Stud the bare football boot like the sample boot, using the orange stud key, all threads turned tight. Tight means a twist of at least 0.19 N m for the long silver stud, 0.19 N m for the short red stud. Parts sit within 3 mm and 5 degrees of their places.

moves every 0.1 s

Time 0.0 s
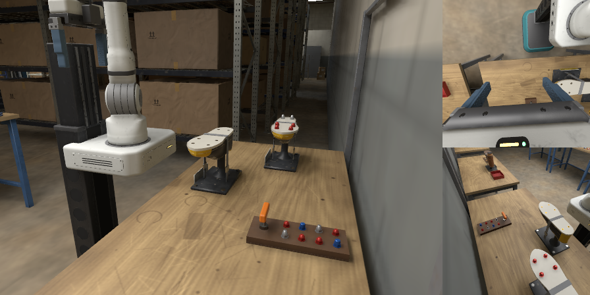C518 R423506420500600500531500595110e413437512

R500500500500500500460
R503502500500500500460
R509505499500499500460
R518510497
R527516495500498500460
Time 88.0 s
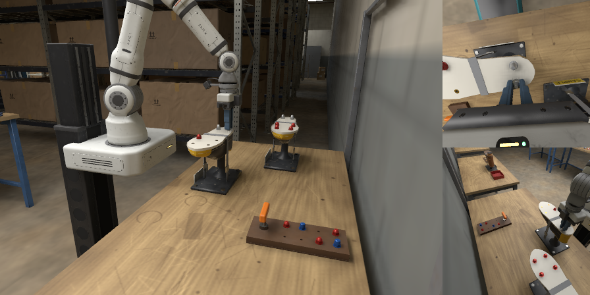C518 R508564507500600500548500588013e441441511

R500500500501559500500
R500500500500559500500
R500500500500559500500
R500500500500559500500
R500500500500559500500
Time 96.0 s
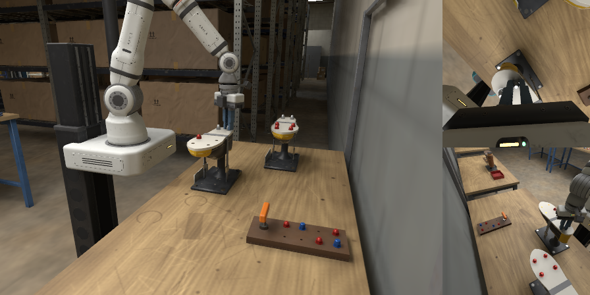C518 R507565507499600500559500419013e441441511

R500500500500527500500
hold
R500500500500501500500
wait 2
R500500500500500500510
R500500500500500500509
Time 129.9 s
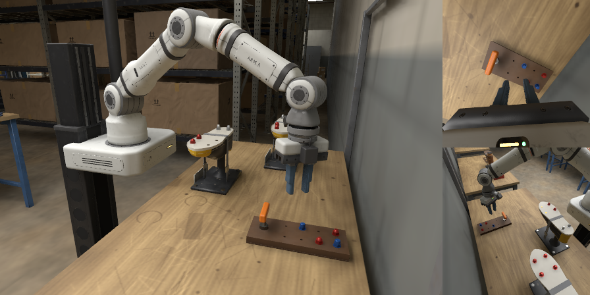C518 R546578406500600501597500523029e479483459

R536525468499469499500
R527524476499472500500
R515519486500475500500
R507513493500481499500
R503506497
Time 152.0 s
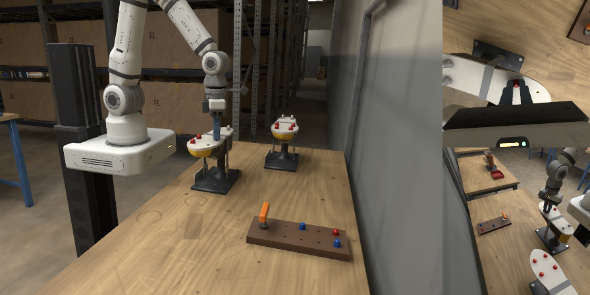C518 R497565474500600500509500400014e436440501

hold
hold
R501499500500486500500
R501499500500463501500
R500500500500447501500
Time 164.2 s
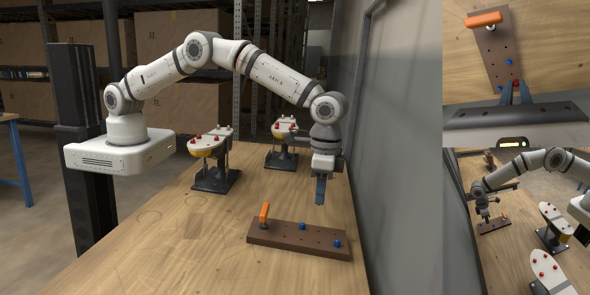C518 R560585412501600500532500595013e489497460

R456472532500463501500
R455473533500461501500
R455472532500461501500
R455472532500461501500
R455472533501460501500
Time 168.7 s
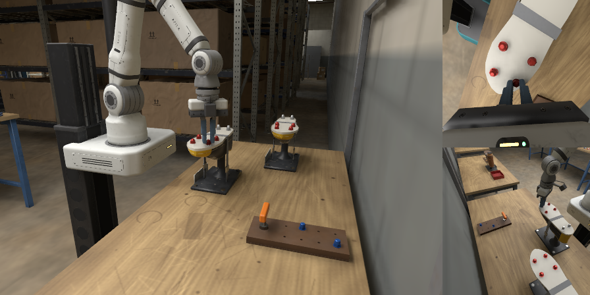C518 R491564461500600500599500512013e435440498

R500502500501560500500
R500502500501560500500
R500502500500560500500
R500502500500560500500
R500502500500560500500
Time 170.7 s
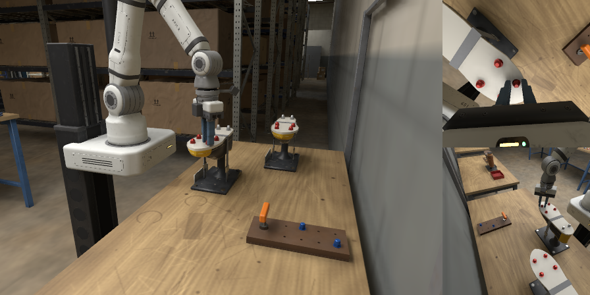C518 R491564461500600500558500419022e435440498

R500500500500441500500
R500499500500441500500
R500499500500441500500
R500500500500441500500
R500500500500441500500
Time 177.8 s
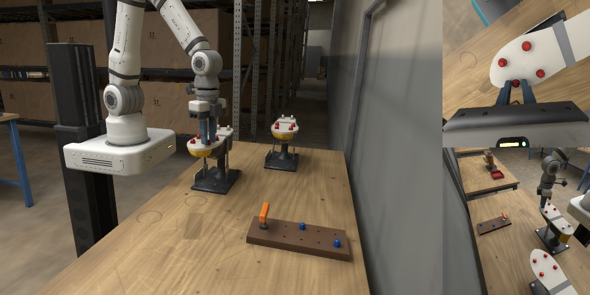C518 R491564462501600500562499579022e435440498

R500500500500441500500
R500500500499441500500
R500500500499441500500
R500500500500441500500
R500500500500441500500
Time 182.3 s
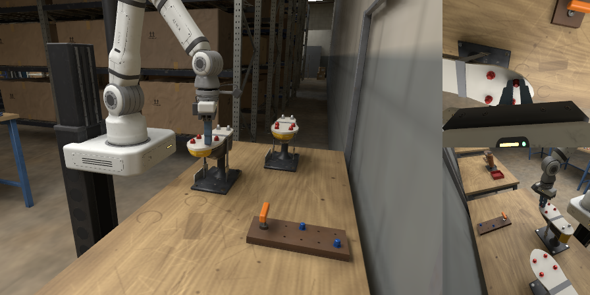C518 R491564461499600500495500400013e435440497

hold
hold
R501500500500499500510
R501500500500499500509
hold
hold
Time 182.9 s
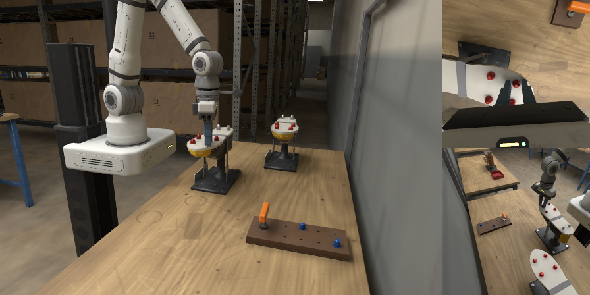C518 R491564461500600500495500400022e435440497

hold
hold
R499500500500487500500
R499500500500464500500
R500499500500448500500
R500499500500442500500
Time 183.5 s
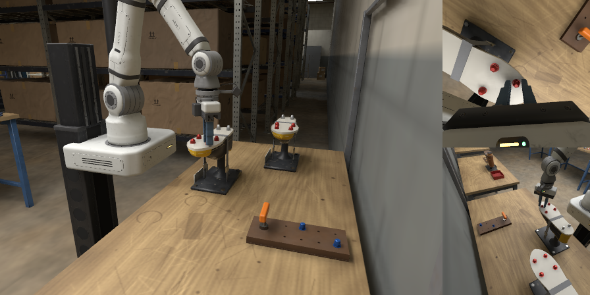C518 R491564461500600500539500408022e435440498

R500500500500441500500
R500500500500441500500
R500500500500441500500
R500500500500441500500
R500500500500441500500
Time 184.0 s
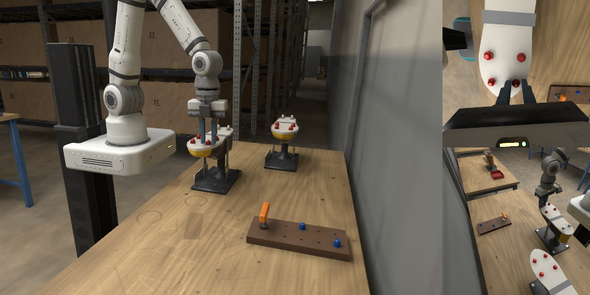C518 R491564461500600500600500492022e435440498

R500500500500441500500
R500500500500441500500
R500500500500441500500
R500500500500441500500
R500500500500441500500
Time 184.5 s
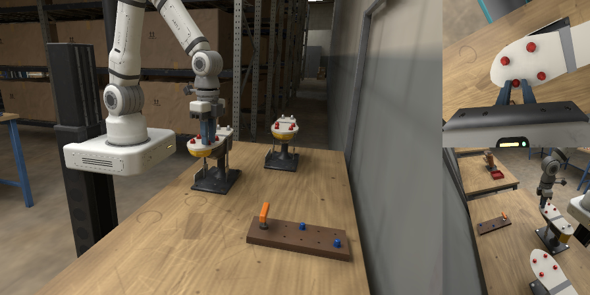C518 R491565461500600500553500585022e435440497

R500500500500441500500
R499499500500441500500
R499499500499441500500
R500500500499441500500
R500500500500441500500
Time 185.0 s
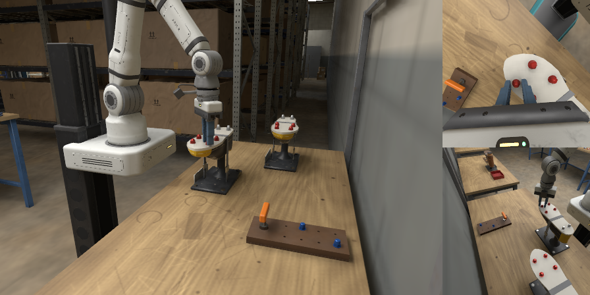C518 R491564461500600500459500591022e435440498

R500500500500441500500
R500500500500441500500
R500500500500441500500
R500500500500441500500
R500500500500441500500
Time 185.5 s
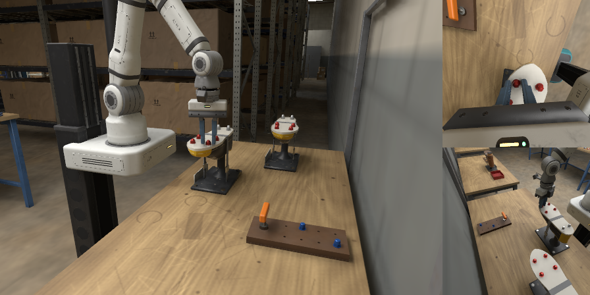C518 R491565461500600500400500505022e435440497

R500500500500454500478
R500500500500477500500
hold
hold
hold
hold
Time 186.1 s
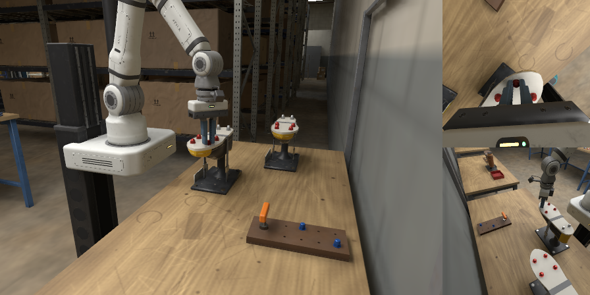C518 R491565461499600500411500454013e435441497

R500499500500513500500
R500499500500536500500
R500499500500553500500
R500499500500559500500
R500499500500559500500
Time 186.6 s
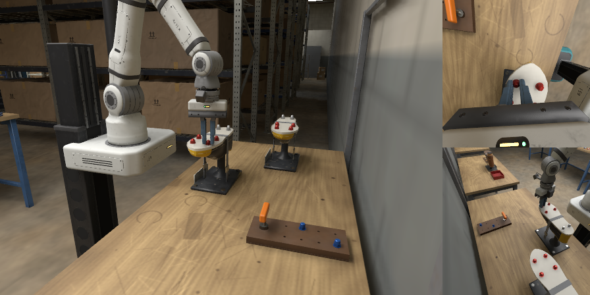C518 R491565461500600500400500509013e435441497

R500499500500559500500
R500499500500559500500
R500499500500559500500
R500499500500559500500
R500499500500559500500
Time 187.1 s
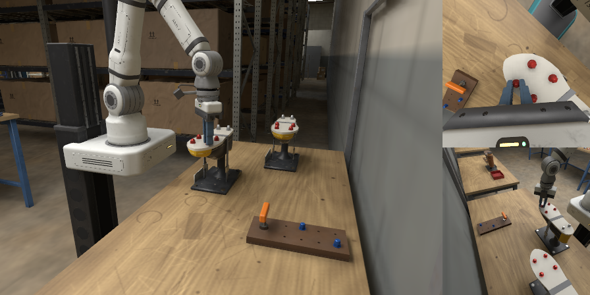C518 R491565461500600500462500592013e435440497

R500499500500559500500
R500499500500559500500
R500499500500559500500
R500499500500559500500
R500499500500559500500
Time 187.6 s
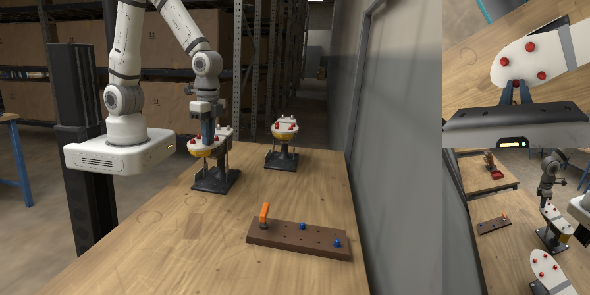C518 R491565461500600500572500569013e435440497

R500499500500559500500
R500499500500559499500
R500499500500559499500
R500499500500559500500
R500499500500559500500
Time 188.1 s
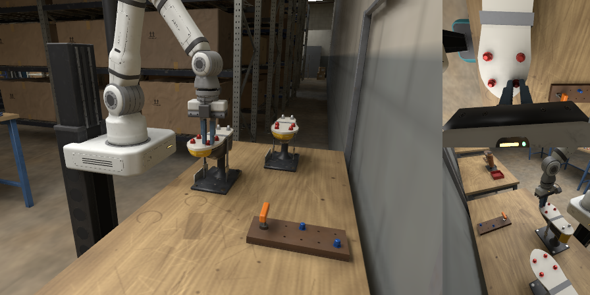C518 R491565461500600500598500478013e435440497

R500499500500559500500
R500499500500559500500
R500499500500559500500
R500499500500559500500
R500499500500546500500
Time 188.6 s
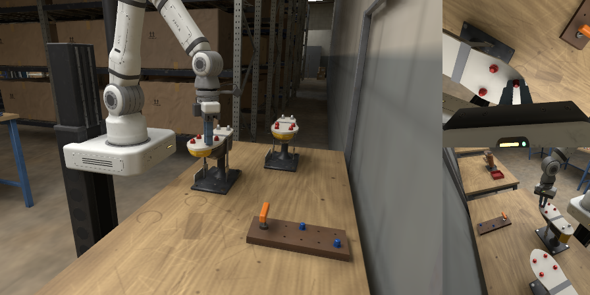C518 R491565461500600500515500401013e435441497

R500499500500523500500
hold
hold
hold
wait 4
R500498500500500499510
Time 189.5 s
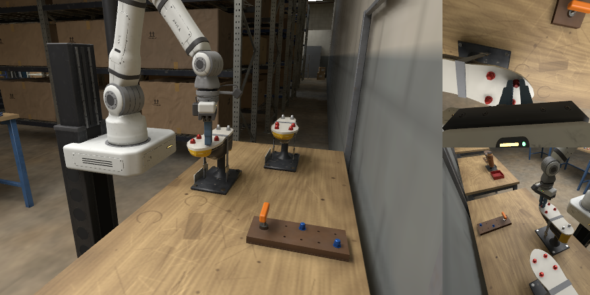C518 R491565461500600500495500400013e436441497

R500498500500500499509
R500499500500500500500
hold
R500498500
R499494501
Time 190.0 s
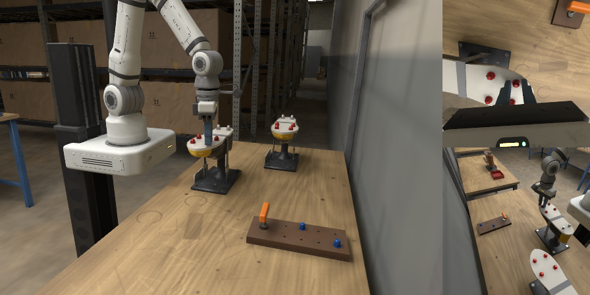C518 R491564461500600500495500400022e435440498

R499489501
R500484500
R505482494500498500514
R512484484500494500500
R521491471500488500500
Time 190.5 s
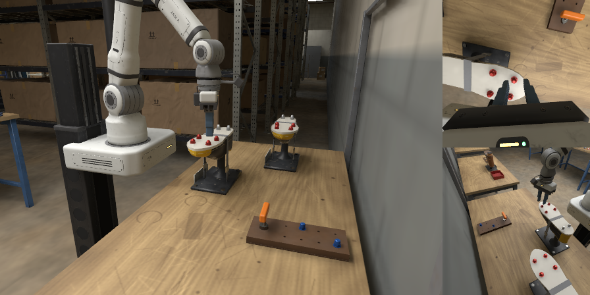C518 R492557460500600500498500400030e433440499

R529500459500481500500
R534509453500474500500
R535518452500469500500
R534526453499466500500
R532531455499464499500
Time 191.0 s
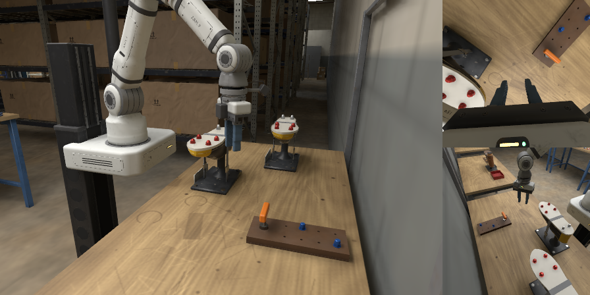C518 R510562435500600500546500411036e451449482

R531534457500463499500
R530535458500464499500
R528535462499467500500
R523534468499471500500
R516529477499477499500
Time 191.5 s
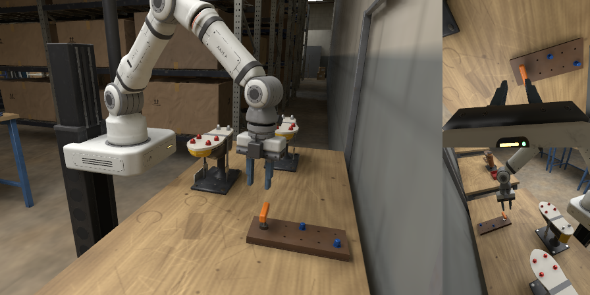C518 R525581414499600501589501455036e468468464

R509522487499484499500
R504513495499491499500
R501505499500496500500
R500501500
hold
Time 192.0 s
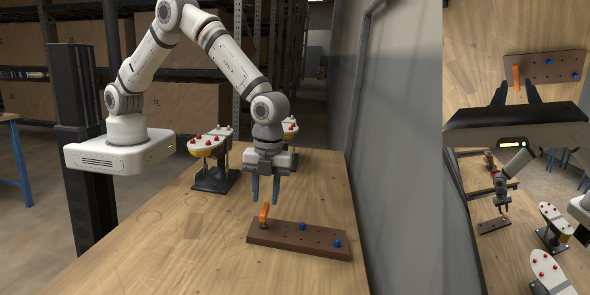C518 R528587411500600501596500471036e472474460

hold
hold
R500504500
R500510500
R500517500
R500522500
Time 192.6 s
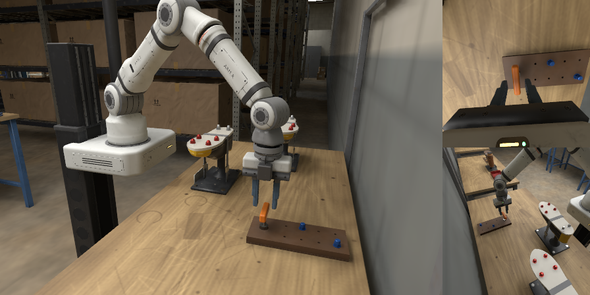C518 R528591411500600501596500470036e473476459

R500519500
R500514500
R500506500499500499500
hold
hold
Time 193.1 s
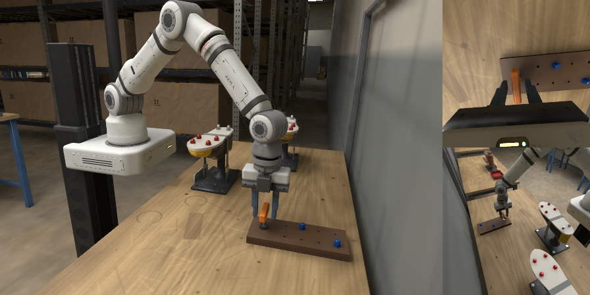C518 R528598411501600500596499470036e475479458

R500500500500500500464
hold
hold
hold
hold
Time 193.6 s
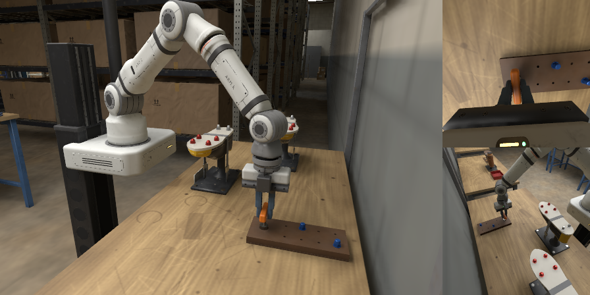C518 R528598411501600500596499470016e475479458

hold
hold
hold
R500495500
R500489500
R500481500
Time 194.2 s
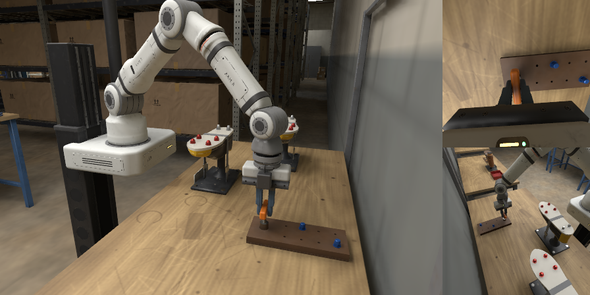C518 R528595411501600500596499470015e474478459

R499476500500498500500
R497475503500486500500
R495475506500473500500
R492474512500466501500
R489472516500464501500
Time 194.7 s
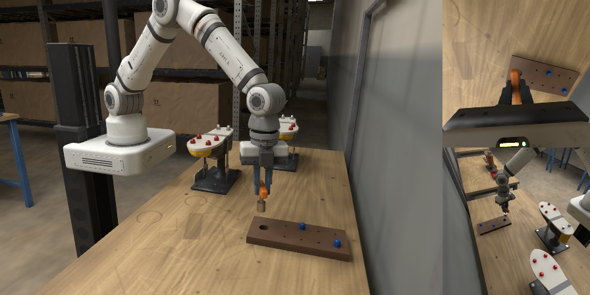C518 R525581414500600500599500510015e469470463

R486471519500463500500
R484470520500462500500
R484470521500462501500
R484471522500461501500
R484472523500461500500
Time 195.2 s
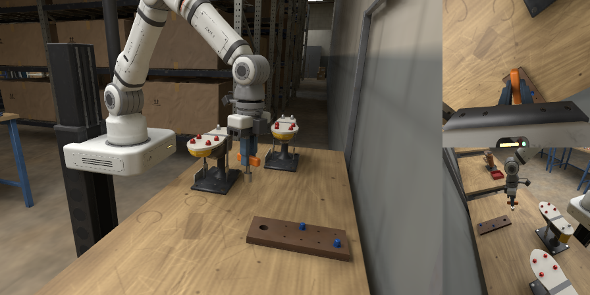C518 R518567424500600500574500567015e459456474

R484471523501460500500
R484471523500460501500
R483472522500460501500
R482474523500460500500
R482476525500460500500
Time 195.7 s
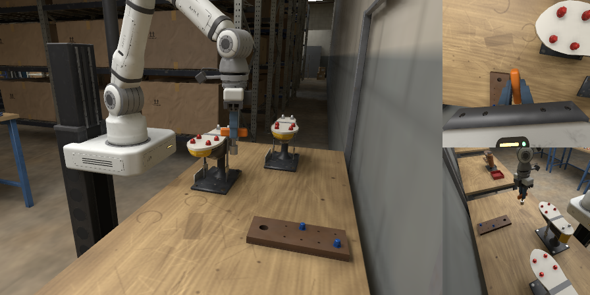C518 R508551438500600500501500600015e446446486

R481479527500460500500
R480482528500460501500
R478487529500460501500
R478491530500461500500
R480496528500462500500
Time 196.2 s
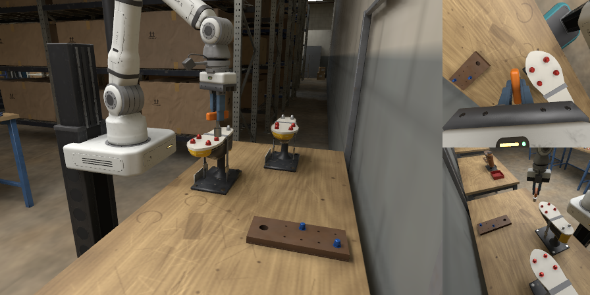C518 R498544452500600499439501580015e432440499

R482499524500462500500
R486503519500462501500
R489505515500463501500
R494506509500465500500
R497506504501468500500
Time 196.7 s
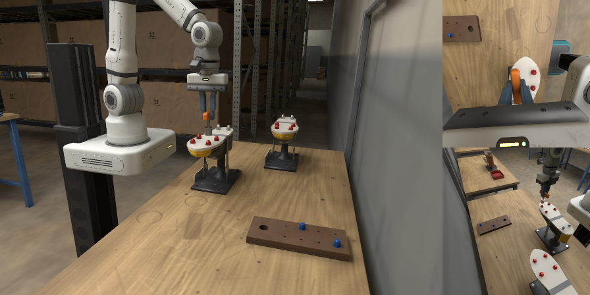C518 R491546461500600499401500517015e424438504

R499504501501480500500
R500501500500493500500
hold
hold
R500503500500500500500
